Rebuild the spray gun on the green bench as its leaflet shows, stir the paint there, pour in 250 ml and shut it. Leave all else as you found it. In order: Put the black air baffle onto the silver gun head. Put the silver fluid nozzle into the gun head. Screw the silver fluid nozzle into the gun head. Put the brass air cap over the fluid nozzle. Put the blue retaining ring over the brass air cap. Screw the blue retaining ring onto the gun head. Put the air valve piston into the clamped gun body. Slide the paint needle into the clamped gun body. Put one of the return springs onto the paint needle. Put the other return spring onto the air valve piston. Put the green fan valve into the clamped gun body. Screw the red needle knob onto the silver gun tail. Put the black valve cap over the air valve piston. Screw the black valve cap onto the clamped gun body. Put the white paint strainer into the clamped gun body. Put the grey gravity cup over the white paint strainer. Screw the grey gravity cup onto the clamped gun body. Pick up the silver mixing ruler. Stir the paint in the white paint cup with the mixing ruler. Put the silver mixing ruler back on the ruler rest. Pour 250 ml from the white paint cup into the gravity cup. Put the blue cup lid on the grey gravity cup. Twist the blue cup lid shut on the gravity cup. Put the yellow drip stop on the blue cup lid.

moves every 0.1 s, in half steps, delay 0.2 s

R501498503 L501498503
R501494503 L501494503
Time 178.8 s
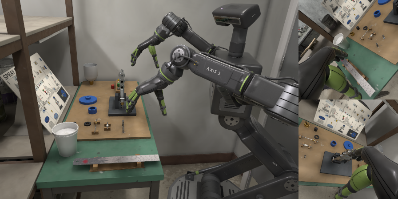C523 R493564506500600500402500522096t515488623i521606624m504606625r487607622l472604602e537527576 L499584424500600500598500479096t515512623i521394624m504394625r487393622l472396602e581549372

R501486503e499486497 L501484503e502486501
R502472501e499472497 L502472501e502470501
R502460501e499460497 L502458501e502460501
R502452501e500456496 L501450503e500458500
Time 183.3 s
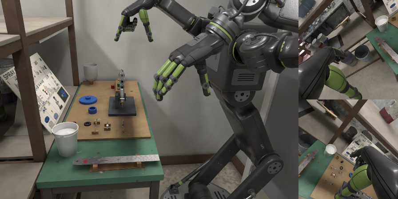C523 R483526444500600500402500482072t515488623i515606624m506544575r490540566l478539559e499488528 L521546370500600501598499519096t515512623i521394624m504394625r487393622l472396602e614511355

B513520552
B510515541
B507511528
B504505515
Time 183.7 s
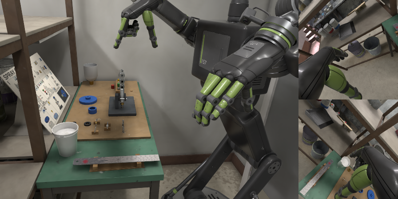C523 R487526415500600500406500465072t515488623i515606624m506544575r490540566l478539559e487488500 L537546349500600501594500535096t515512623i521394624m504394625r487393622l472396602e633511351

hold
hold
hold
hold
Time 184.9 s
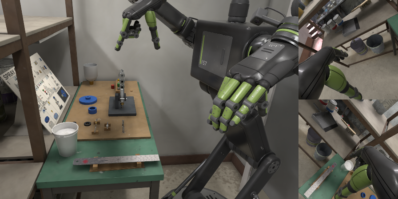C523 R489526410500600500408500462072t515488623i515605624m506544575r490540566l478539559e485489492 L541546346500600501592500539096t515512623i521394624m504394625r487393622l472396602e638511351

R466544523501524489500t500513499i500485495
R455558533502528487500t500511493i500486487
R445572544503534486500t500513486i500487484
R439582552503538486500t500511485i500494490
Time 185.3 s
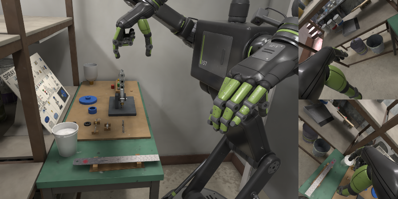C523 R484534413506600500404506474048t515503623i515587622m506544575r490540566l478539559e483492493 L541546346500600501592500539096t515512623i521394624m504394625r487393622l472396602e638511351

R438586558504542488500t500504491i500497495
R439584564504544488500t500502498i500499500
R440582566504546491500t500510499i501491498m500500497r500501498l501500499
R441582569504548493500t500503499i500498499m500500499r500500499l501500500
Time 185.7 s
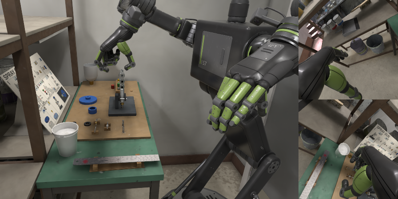C523 R471552424516599499401516503031t515515609i516577608m506544575r490540566l478539559e476501499 L541546346500600501592500539096t515512623i521394624m504394625r487393622l472396602e638511351

R442580572505550494500t501512495i502490495m500500498r500500498l500500498
R444580573506552496500t501497498i500504500m500500501r500500501l500500501
R446580574507554499500i499505501
R448580574508556502500
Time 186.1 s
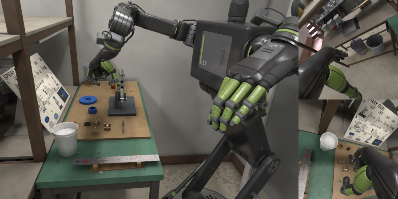C523 R458570438521598495410521539018t516524606i517569605m506544573r490540565l479539558e472511507 L541546346500600501592500539096t515512623i521394624m504394625r487393622l472396602e638511351

R448580573507556504500m500500501
R448582570509556504500
R448586568512556508500
R450588565512556512500
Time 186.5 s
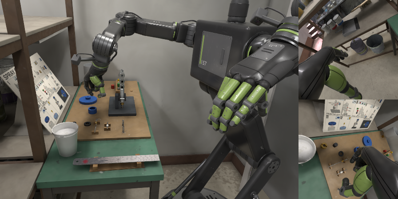C523 R446588454518598492434518573027t516518606i516576608m506544574r490540566l479539560e470521512 L541546346500600501592500539096t515512623i521394624m504394625r487393622l472396602e638511351

R456586558511552514500
R459584551511548514500
R468572542510538512500
R479558534506526510500
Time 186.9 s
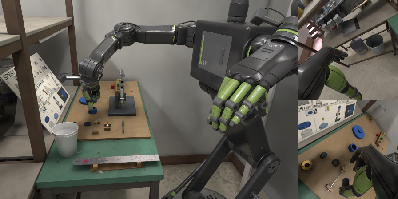C523 R435607467507600496467506594027t516518606i516577608m506544574r490540566l479539560e469532511 L541546346500600501592500539096t515512623i521394624m504394625r487393622l472396602e638511351

R489542526505516507500
R496530522504510504500
R498514513
R501504507499502502500
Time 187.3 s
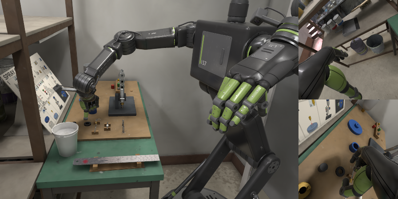C523 R430619473501600500485500599027t516518606i516577608m506544574r490540566l479539560e470540507 L541546346500600501592500539096t515512623i521394624m504394625r487393622l472396602e638511351

R501498503
hold
hold
hold
R501496503
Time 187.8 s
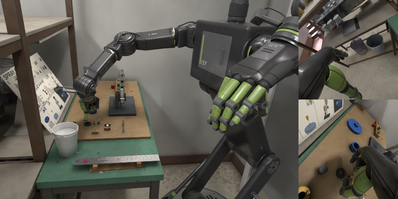C523 R430620474500600500486500599027t516518606i516577608m506544574r490540566l479539560e470542508 L541546346500600501592500539096t515512623i521394624m504394625r487393622l472396602e638511351

R503496504
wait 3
R501500503
R501504503
R501508503
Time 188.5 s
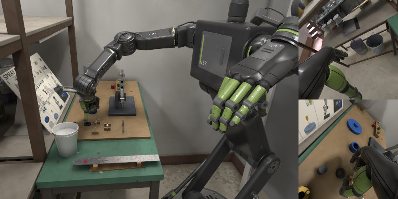C523 R430620474500600500486500599027t516518606i516577608m506544574r490540566l479539560e470541508 L541546346500600501592500539096t515512623i521394624m504394625r487393622l472396602e638511351

R501510503
R503508504
R504508502
R501508503
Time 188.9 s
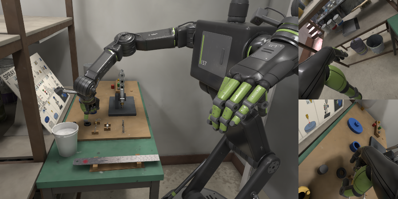C523 R430622475500600500486500599027t516518606i516577608m506544574r490540566l479539560e471542507 L541546346500600501592500539096t515512623i521394624m504394625r487393622l472396602e638511351

R501510503498500499500
R503510504
R503508504
R501508503
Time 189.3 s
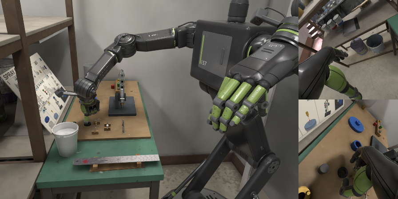C523 R430624475500600500486500599027t516518606i516577608m506544574r490540566l479539560e471544507 L541546346500600501592500539096t515512623i521394624m504394625r487393622l472396602e638511351

R502508501
R502508501
R501508503
R501508503
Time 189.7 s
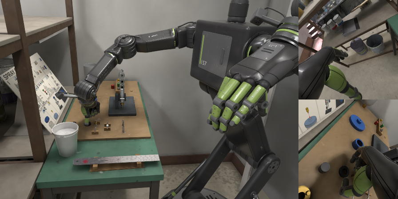C523 R430626475500600500486500599027t516518606i516577608m506544574r490540566l479539560e471545507 L541546346500600501592500539096t515512623i521394624m504394625r487393622l472396602e638511351

R501510503
R501510503
R501508503
R502506501
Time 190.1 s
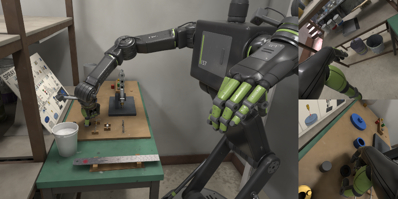C523 R430628475500600500486500599027t516518606i516577608m506544574r490540566l479539560e471546506 L541546346500600501592500539096t515512623i521394624m504394625r487393622l472396602e638511351

R502504501
R501502503
R501502503
R501502503
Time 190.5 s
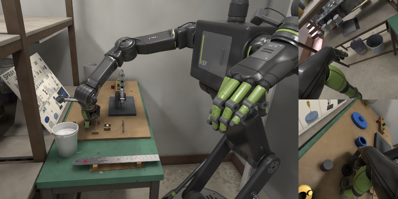C523 R430630475500600500486500599027t516518606i516577608m506544574r490540566l479539560e472547505 L541546346500600501592500539096t515512623i521394624m504394625r487393622l472396602e638511351

R501504503
R501498503
hold
hold
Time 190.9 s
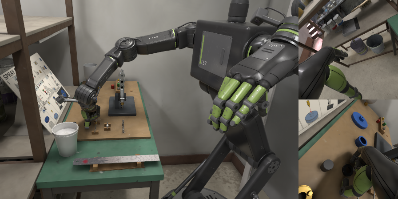C523 R430630475500600500486500599027t516518606i516576607m506544574r490540566l479539560e472548505 L541546346500600501592500539096t515512623i521394624m504394625r487393622l472396602e638511351

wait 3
Rt500501500i500498500
Rt500505500i500495500
hold
Ri501495500
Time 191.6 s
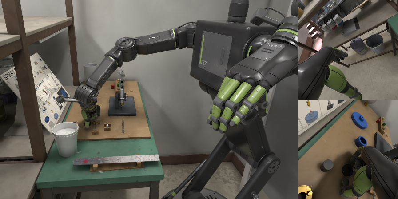C523 R430630475500600500486500599027t516518606i516576607m506544574r490540566l479539560e472547505 L541546346500600501592500539096t515512623i521394624m504394625r487393622l472396602e638511351

Ri500495500
Ri500495500
Rt500496500i501495500
Ri501495500
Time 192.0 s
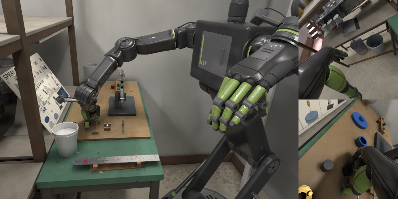C523 R430630475500600500486500599019t516523606i517570607m506544574r490540566l479539560e472547505 L541546346500600501592500539096t515512623i521394624m504394625r487393622l472396602e638511351

Ri501495500
R502500501i500495500
R502502501i500495500
Rt500501500i500499500
